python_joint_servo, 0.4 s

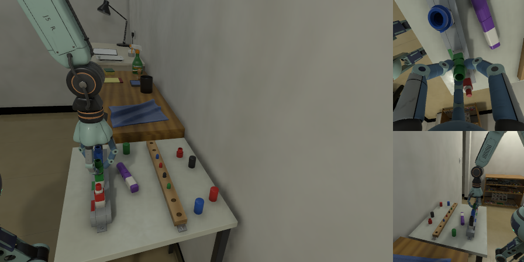R joints 6 18 133 2 22 40, 338 -38 105, 1 0 -100, 68 -73 1, 20, tips 0 -17 146, 17 9 146, -15 9 146. Torso joints 289. Base. Camera 375 -611 519, 36 81 -46, 93 -35 11
arm.servo_j([0.105, 0.310, 2.315, 0.027, 0.387, 0.692])
arm.gripper.move(0.020)
arm.move_thumb(0.000, -0.017, 0.146)
arm.move_index(0.017, 0.009, 0.146)
arm.move_middle(-0.015, 0.009, 0.146)
torso.move(0.289)
base.move(0.000, 0.000, 0.000)

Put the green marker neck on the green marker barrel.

arm.servo_j([0.105, 0.311, 2.317, 0.038, 0.383, 1.619])
arm.gripper.move(0.005)
arm.move_thumb(0.000, -0.009, 0.142)
arm.move_index(0.004, 0.002, 0.139)
arm.move_middle(-0.003, 0.002, 0.139)
